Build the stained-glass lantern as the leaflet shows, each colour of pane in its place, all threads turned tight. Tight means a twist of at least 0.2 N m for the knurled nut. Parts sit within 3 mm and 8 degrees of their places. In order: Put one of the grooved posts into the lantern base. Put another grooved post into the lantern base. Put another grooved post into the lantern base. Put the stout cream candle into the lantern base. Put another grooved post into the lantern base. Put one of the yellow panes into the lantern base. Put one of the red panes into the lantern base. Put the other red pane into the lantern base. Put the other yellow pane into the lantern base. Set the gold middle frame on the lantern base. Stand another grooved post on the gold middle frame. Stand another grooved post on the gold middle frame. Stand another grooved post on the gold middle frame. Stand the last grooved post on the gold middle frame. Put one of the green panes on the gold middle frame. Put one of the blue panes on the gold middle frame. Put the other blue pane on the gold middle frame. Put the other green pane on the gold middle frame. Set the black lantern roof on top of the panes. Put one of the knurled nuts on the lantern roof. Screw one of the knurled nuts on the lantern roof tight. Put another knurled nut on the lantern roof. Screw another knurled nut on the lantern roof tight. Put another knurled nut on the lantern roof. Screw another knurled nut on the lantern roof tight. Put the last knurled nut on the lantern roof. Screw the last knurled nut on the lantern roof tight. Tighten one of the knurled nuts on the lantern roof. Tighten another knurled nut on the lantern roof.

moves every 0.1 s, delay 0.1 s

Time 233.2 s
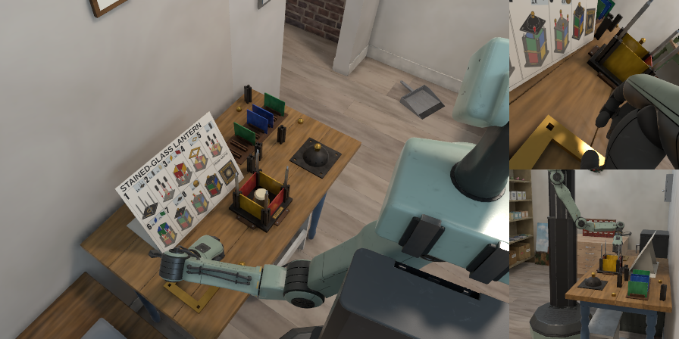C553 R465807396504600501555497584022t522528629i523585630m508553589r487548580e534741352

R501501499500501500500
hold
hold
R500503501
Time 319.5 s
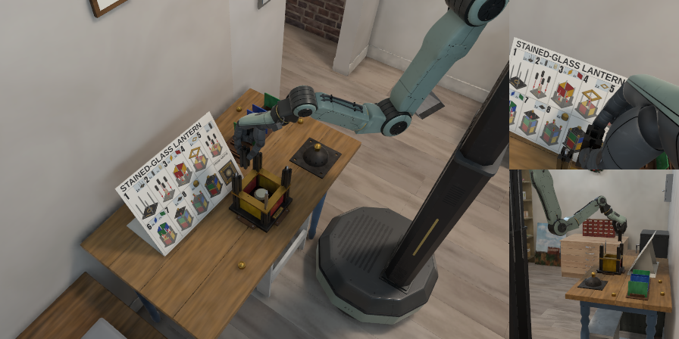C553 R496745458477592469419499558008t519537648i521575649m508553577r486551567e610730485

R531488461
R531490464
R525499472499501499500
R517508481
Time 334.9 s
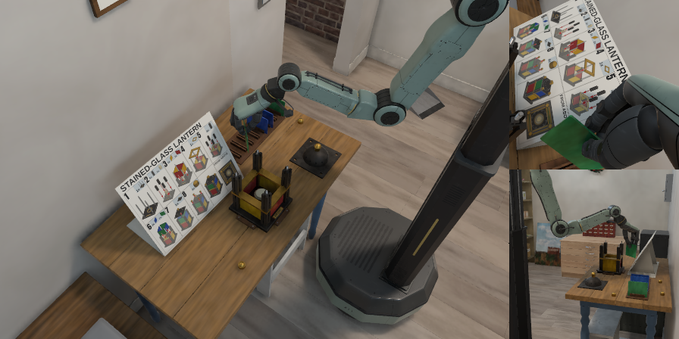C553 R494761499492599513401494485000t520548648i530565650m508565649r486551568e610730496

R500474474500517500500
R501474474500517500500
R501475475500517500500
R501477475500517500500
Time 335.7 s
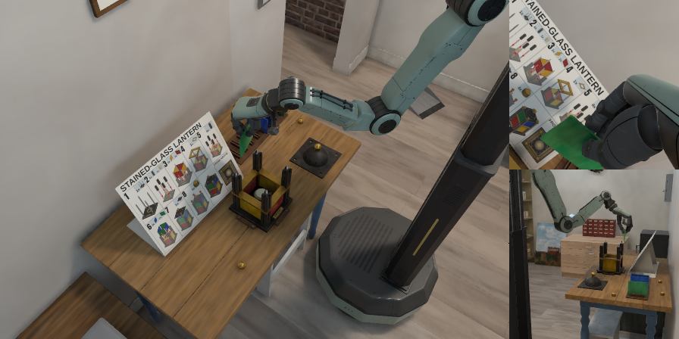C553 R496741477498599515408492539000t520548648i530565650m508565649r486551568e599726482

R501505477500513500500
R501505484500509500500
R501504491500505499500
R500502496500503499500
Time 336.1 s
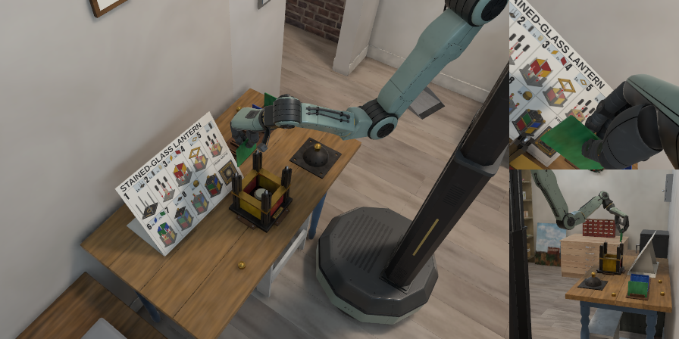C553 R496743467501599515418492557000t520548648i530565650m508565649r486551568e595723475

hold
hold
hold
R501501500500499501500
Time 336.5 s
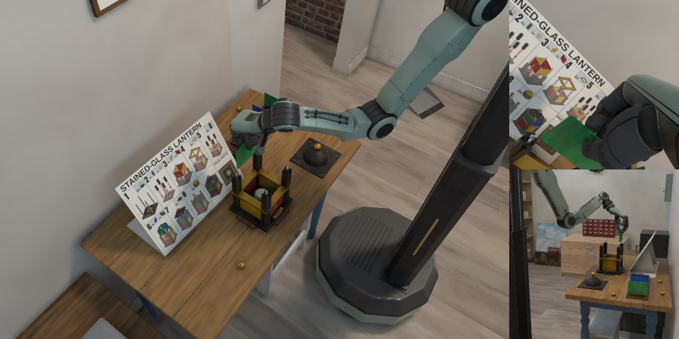C553 R496743466502599515420493559000t520548648i530565650m508565649r486551568e594722474

R501504500501498501500
R502505500501498501500
R501505499501499501500
R501505499
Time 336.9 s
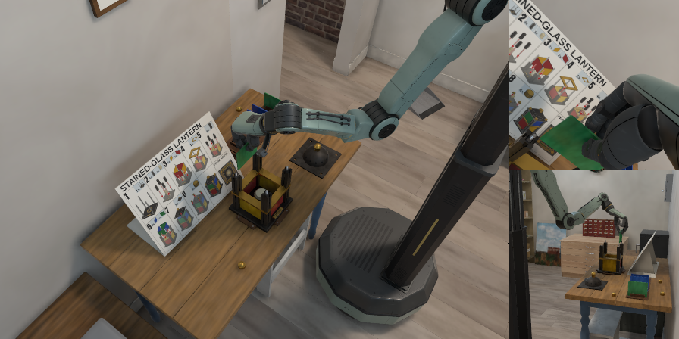C553 R496745466500599516419491557000t520548648i530565650m508565649r486551568e596723475

R501506500500499501500t501517494i498491496
R500506501
R500505501
R500505500
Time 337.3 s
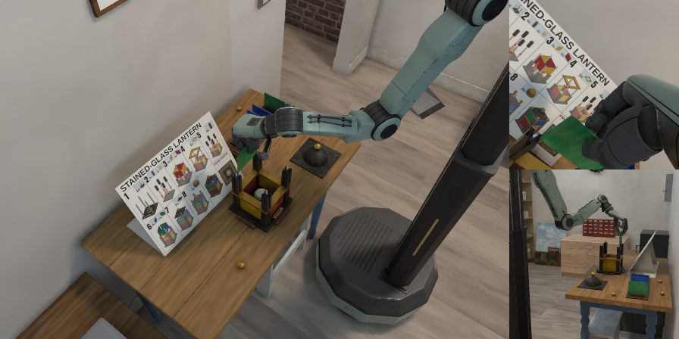C553 R496747466499599517418490556000t519548648i530564650m508565649r486551568e598724475

R500505500
R500505500
R500505500
R500505500
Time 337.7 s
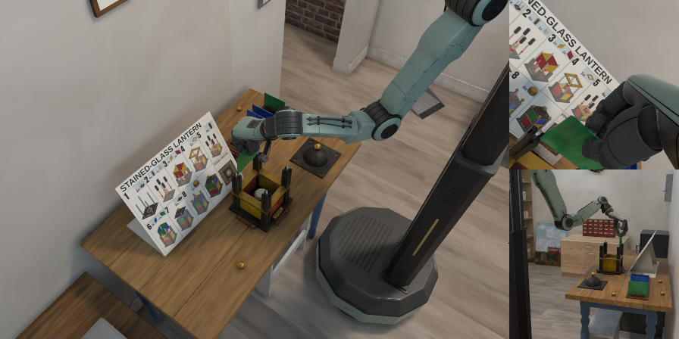C553 R496750466499599517418490556000t519548648i530564649m508565649r486551568e598724476

R501505500
R501505500
R500506499
hold
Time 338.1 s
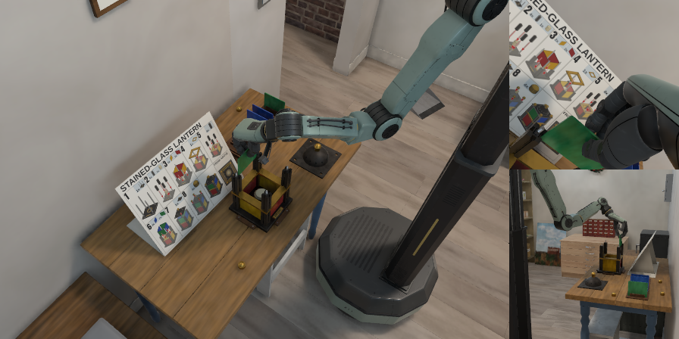C553 R497752466499599517418490556000t519548648i530564649m508565649r486551568e599725476

hold
hold
hold
hold
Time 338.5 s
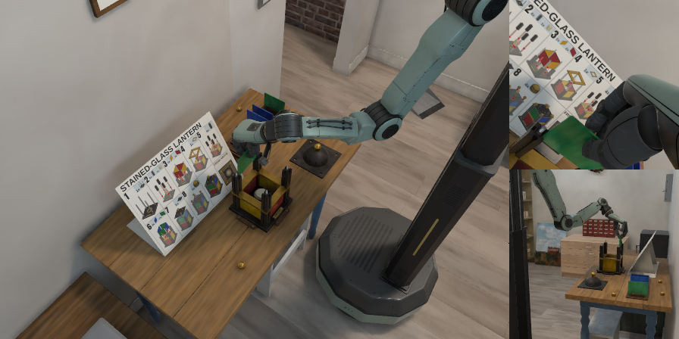C553 R497753466499599517418490556000t519548648i530564649m508565649r486551568e599725476

R500505500
R500510500
R500517500
R500522500
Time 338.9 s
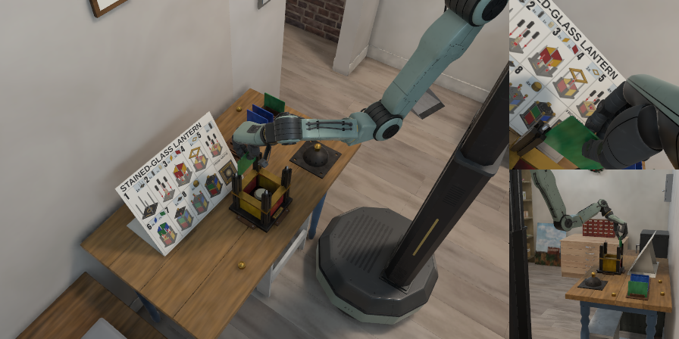C553 R496756466499599517418490556000t519548648i530564649m508565649r486551568e600725476

R500524500
R500524500500500500500
R500522500
R500518500
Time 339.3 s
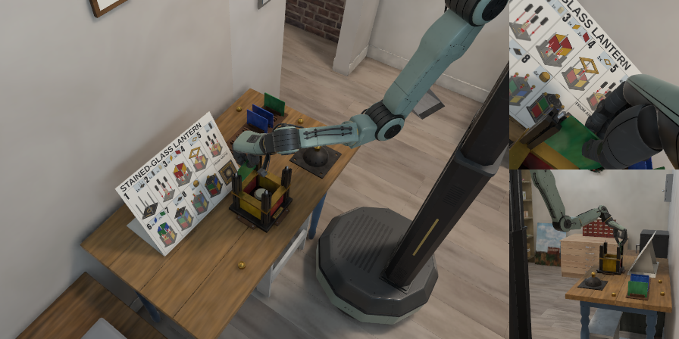C553 R496767466500599517418490557000t519548648i530564649m508565649r486551568e601726477

R500513500
R501508500
R501503500
hold
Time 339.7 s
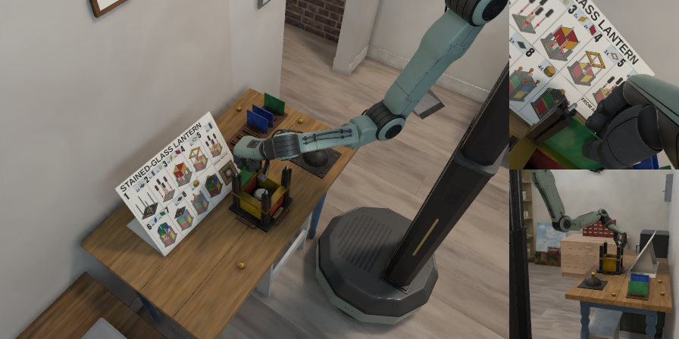C553 R496771466499599517418490557000t519548648i530564649m508565649r486551568e602726477

hold
R499500500
hold
hold
hold
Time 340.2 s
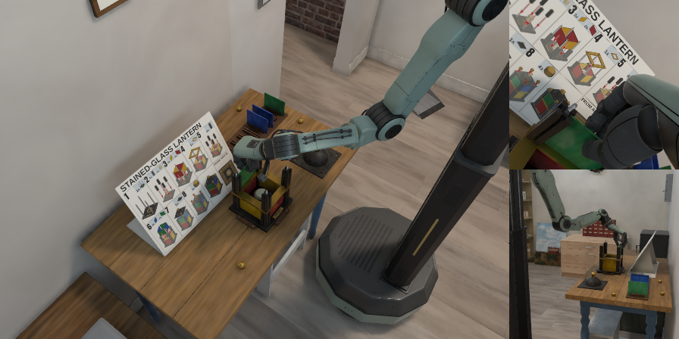C553 R496771466500599517418490557000t519548648i530564649m508565649r486551568e602726477

R500500500
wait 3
Rt502516494i499492497
Rt501508497i499496498m500496498
Rt499500500i499500500m500500501
Rt500499500i500501500m500501500
Ri500501500
Rt500499500i500501500m500501500
Ri500502500m500502500
Rt500495500i500505500m500506500r500499501
Rt500494500i500506500m500506500r500498506
Rr500497508
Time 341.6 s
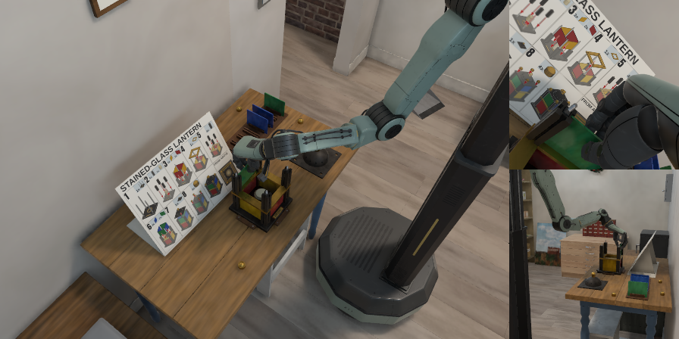C553 R496771466500599517418490557005t519544649i530568650m508569650r486551568e602726477

Ri501502500r500498508
Rr500500506
hold
Rr500500502
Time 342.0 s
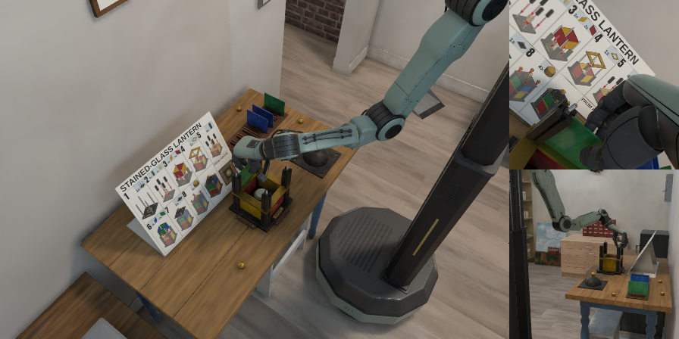C553 R496771466500599517418490557014t519540649i531573650m508573650r486548578e602726477

hold
hold
R501496500500498500500t500501500i500499500m500499500
R501490501500496500500t501504499m500498499
R501480503500492499500t500501500m500499500
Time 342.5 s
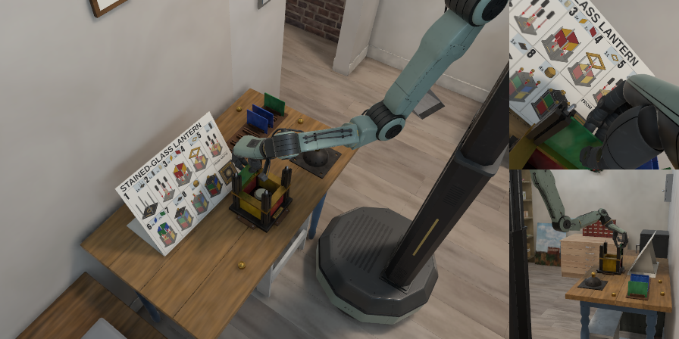C553 R496770466499599517417490555013t519540649i531572650m508573650r486548580e602726477

R501472506500487499500
R501471511500484500500
R502476518500482500500
R502484524499481499500
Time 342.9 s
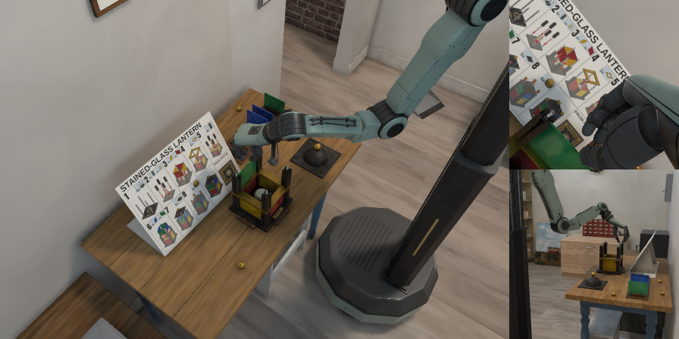C553 R497759469496599517407490536012t519541649i531572650m508572650r486548580e605728481

R502492530499482499500
R503501536500482499500
R504509542500482499500
R504514545500482500500
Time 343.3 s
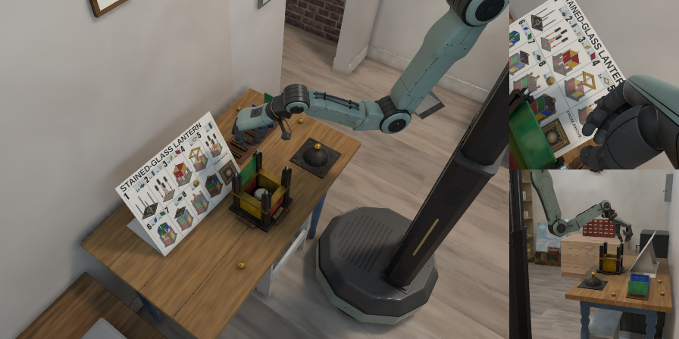C553 R498757484494599515401492508012t519541649i531572650m508572650r486548580e611731488

R504517547500482500500
R504518548500482500500
R504517548500482500500
R504517548500482499500
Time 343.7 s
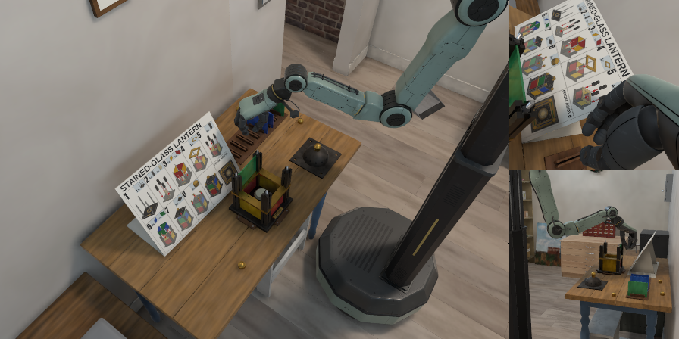C553 R499764504490599512402493480012t519541649i531572650m508572650r486548580e615732496

R503517547500482499500
R504518548501481499500
R504518548501481500500
R504518548501482500500
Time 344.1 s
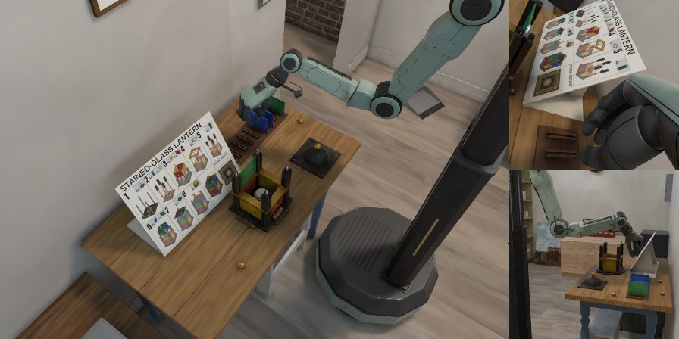C553 R501772526488599509412494453012t519541649i531572650m508572650r486548580e611730505

R504517547501482499500
R503516545501482499500
R503516541500484499500
R502519531500486499500
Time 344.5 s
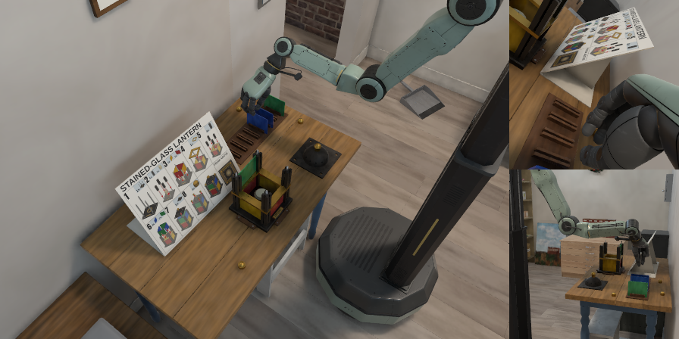C553 R502780546486599506428494430012t519541649i531572650m508572650r486548580e601724518

R501520520501488500500
R501516510501491500500
R501511503501495499500
R501505500501498500500
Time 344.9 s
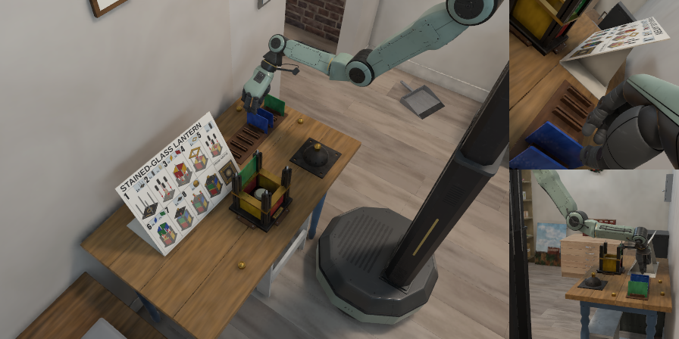C553 R503788554486599504441494420012t519541649i531572650m508572650r486548580e593716529

R500501499
hold
R500500500
hold
R502504498
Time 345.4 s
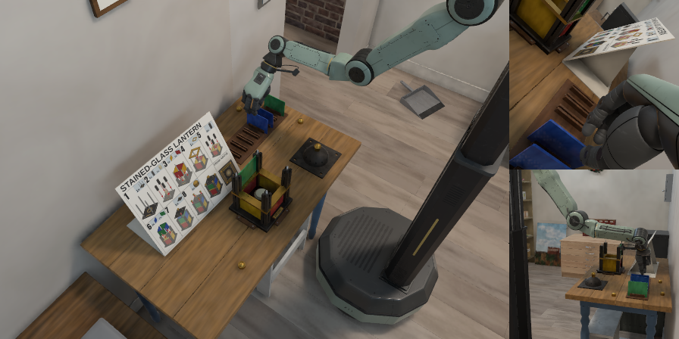C553 R503788554486599504442495419012t519541649i531572650m508572650r486548580e592716529

R503508497
R504513495500499499500
R505517495
R503515497
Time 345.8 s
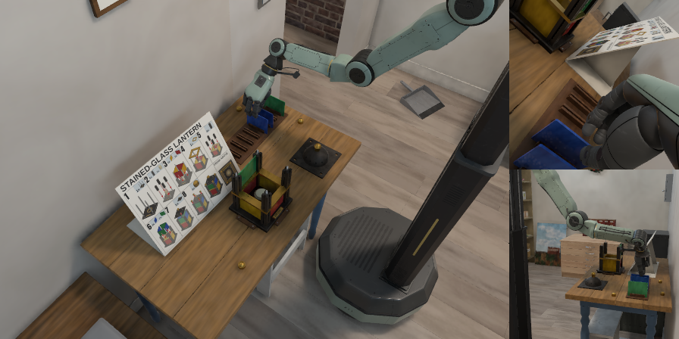C553 R504792552486599504442495419012t519541649i531572650m508572650r486548580e592716528

R501510498
R500505499
hold
hold
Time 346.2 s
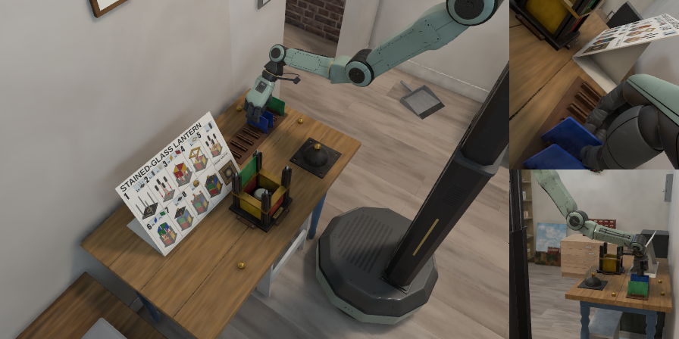C553 R505797551487599504442495419012t519541649i531572650m508572650r486548580e592716528

Rt500501500m500498500
Rt500505500i500496500m500495500
Rm500495500
Rt500505500i500496500m500495500
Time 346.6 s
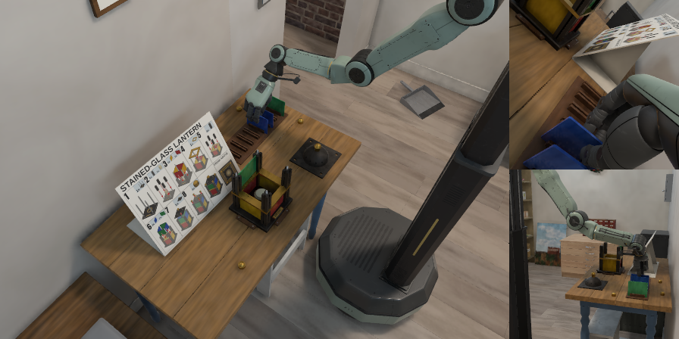C553 R505797551487599504442495418009t519542649i531571650m508570650r486548580e592716528

Rt500505500i500496500m500495500
Ri500496500m500495500
Rt500499500i500495500m500500499
Rt501505498i499499499m500497498
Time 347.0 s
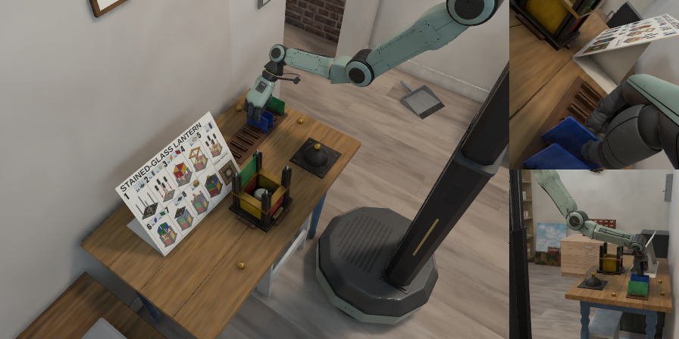C553 R505797551486599504442495418000t519546649i531566650m508565651r486548580e592716528

Rt501513495i499497498m500494496r500500497
Rt502520493i498495497m499491496r500500496
Rt502520493i498492497m499490496
Rr500500497
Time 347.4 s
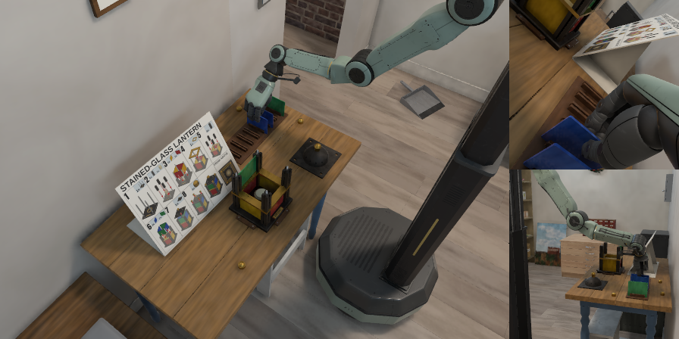C553 R505797551487599504442495418000t519547648i531565649m508565650r486548577e592716528

Rm499490495r500500497
Rr500500497
Rr500501497
R500499500r500501497
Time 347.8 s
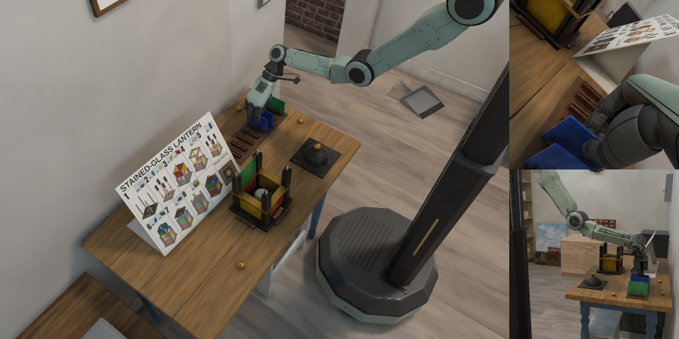C553 R505797551486599504442495418000t519548648i530565649m508564650r486548573e592716528

R500495500
R500490499r500501497
R501485493
R503481485
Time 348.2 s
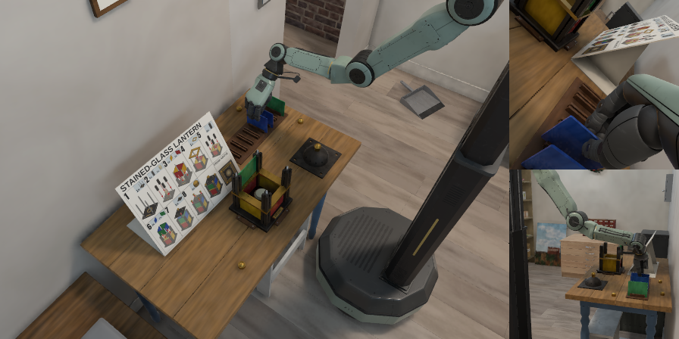C553 R505795551486599504442495418000t519548648i530565649m508564650r486550570e593717528

R504478473r500502499
R505476464
R506474460
R506472460499500500500
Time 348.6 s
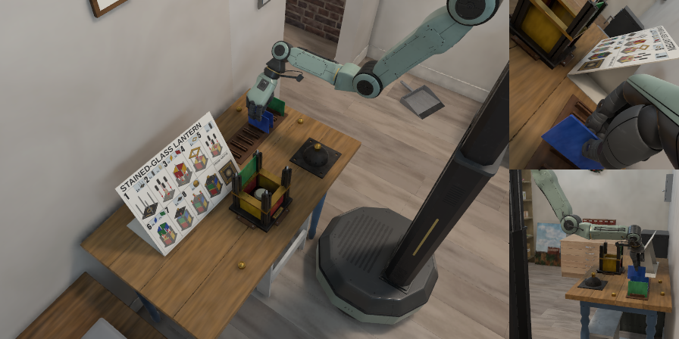C553 R506785540486599505442496419000t519548648i530565649m508564650r486552568e600723519

R506470461
R506469462
R505469462499500500500
R505469461
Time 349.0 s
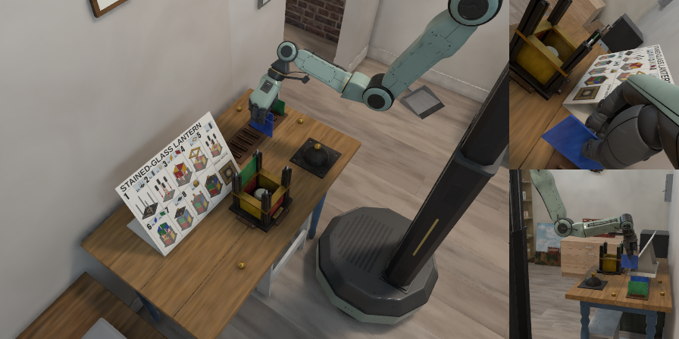C553 R509772523486599505442495419000t519548648i530565649m508564650r486552568e607728510

R505468462
R505468462499500500500
R505468462
R506469462498500500500
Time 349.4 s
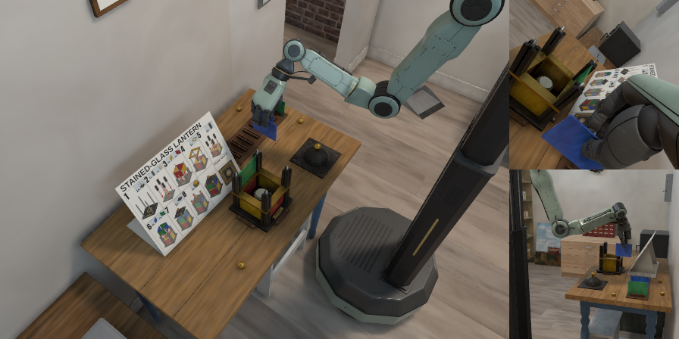C553 R512757506486599504442495419000t519548648i530565649m508564650r486552568e610730504

R506470462
R505471461
R505479459
R506489459499500500500
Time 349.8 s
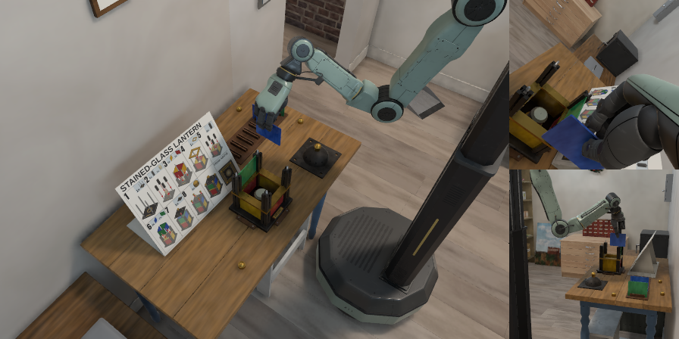C553 R514744489485599503442494419000t519548648i530565650m508564650r486552568e610730500

R506498464
R505504471
R503506481499500500500
R502505489
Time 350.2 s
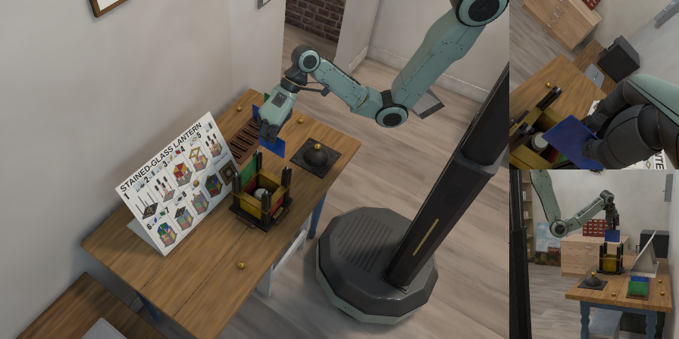C553 R517742473486599503441494419000t519548648i530565650m508564650r486552568e612731495

hold
R500501499
hold
hold
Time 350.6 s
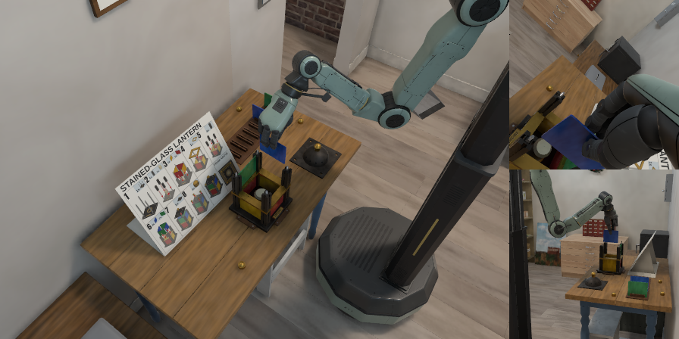C553 R517743470486599502441493419000t519548648i530565650m508564650r486552568e613731494

hold
R501501500500499501500
R502504500500497502500
R502505500
R501505500500498501500
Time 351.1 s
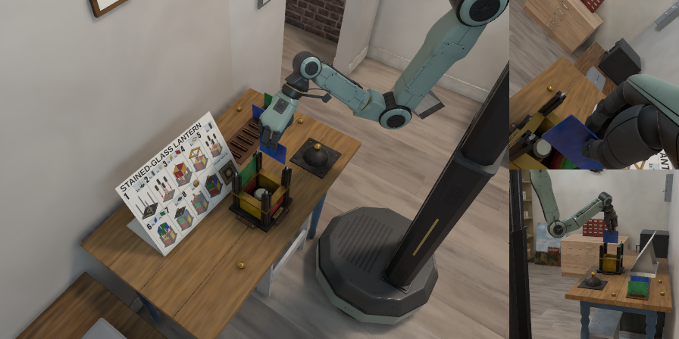C553 R517744469484599502443492418000t519548648i530565650m508564650r486552568e614732494

R500505500
R500505500
R501505500
R501506500
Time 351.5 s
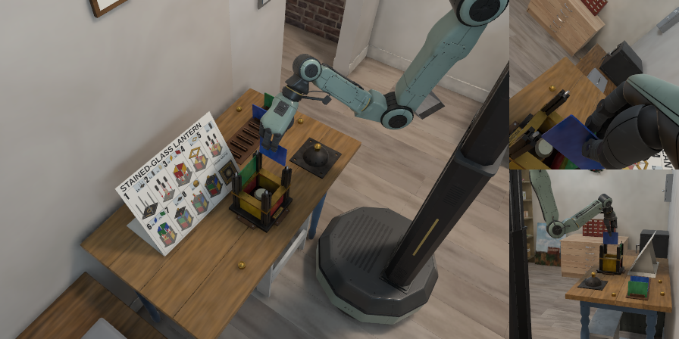C553 R518747469483599502445492417000t519548648i530565650m508564650r486552568e616732494

R500506500
R500505500
R500505500
R500505500
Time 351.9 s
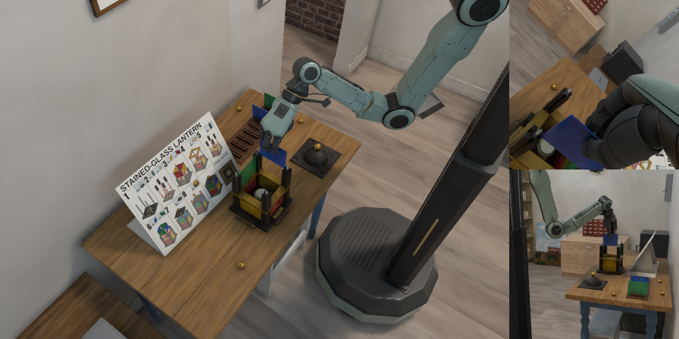C553 R518749469483599502445492417000t519548648i530565650m508564650r486552568e617732494

R500505500t501518493m499491496
R500505500
R500504500
hold
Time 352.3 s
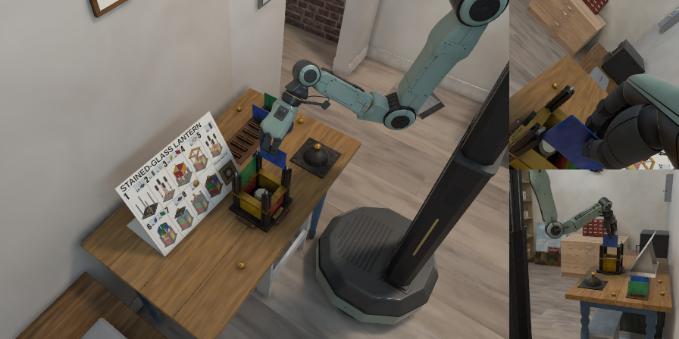C553 R518752469483599502445492417000t519548648i530565649m508564650r486552568e618732494

hold
hold
R501504500
R501510500
R500517500
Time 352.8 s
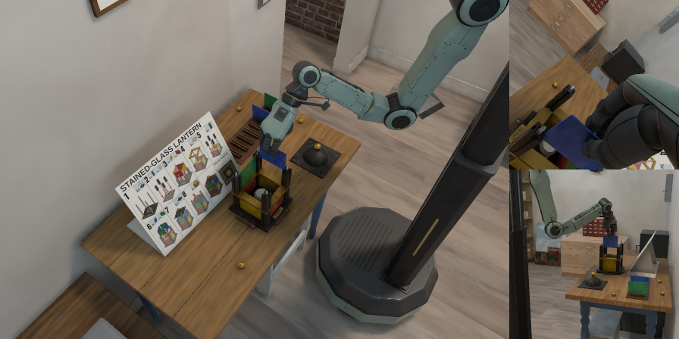C553 R518753469483599502445492417000t519548648i530565649m508564650r486552568e619733494

R500522501
R500525501
R500525500
R500522500500500501500
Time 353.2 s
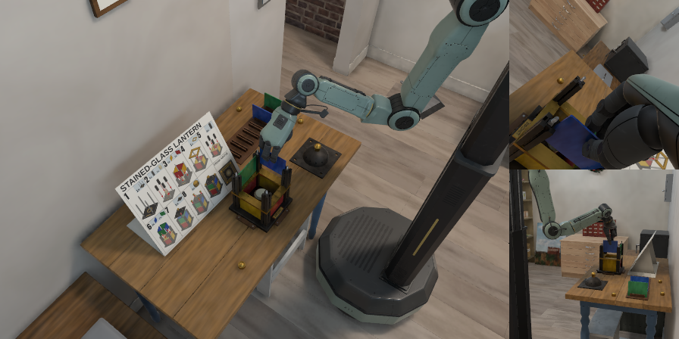C553 R518762470484599502445492417000t519548648i530565649m508564650r486552568e622733494

R501518500
R501513500
R500507500
R500503500
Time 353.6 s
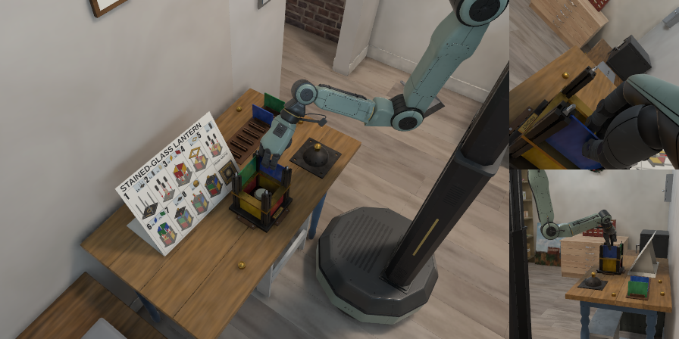C553 R518771470483599502445492417000t519548648i530565649m508564650r486552568e624734494

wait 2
Rt500509497i499496499m500495498
Rt500499500i500499500m500499500
Ri500501500m500501500
hold
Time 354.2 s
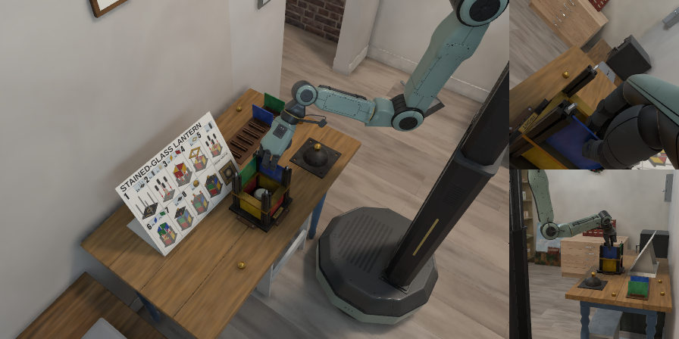C553 R518771470483598502445492417000t519547649i530565650m508565650r486552568e624734494

Rt500500499i500501500m500501500
R500501500t500499500i500501500m500501500
Rt500495500i500505500m500505500r500500501
Rt500493500i500508500m500508499r500498505
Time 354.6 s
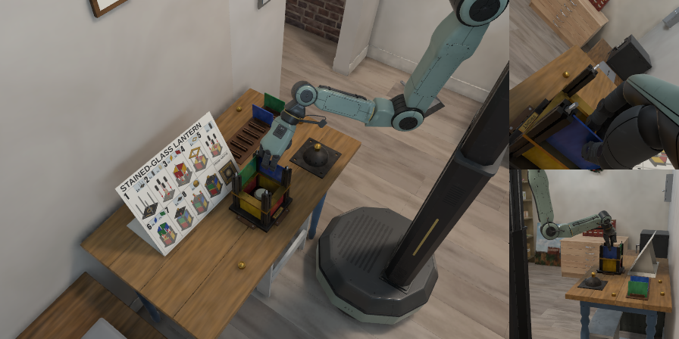C553 R518772470483598502445492417003t519545648i530567650m508567651r486552568e624734494

Ri500506500m500506499r500499506
Rt501497500i500502500r500499506
Rr500499506
Rr500498505
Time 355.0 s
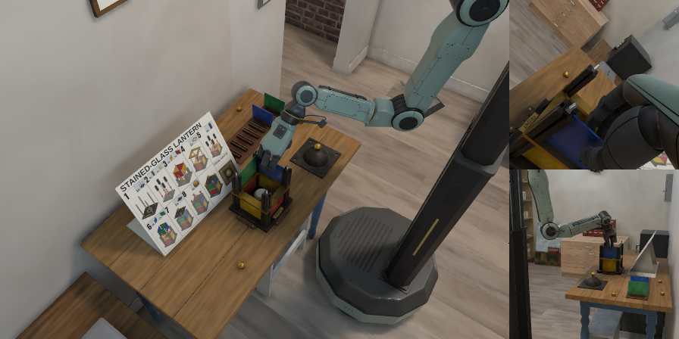C553 R518772470483598502445492417016t519539648i530573650m508573649r486550575e624734494

Rr500498504
hold
hold
R500494500i500501500
R500487500t500504499i500498499m500498499r500500499
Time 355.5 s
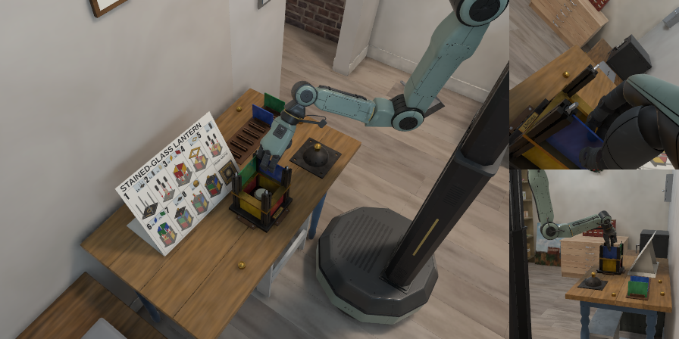C553 R518772470483598502445492417016t520539648i530573650m508574649r486548580e624734494

R500476500t500501500i500499500m500499500r500501500
R499466502t500502500
R496459509t501508498i500497499m500497499r500500498
R492457517500500499500t500499500i500500501m500500501r500500501
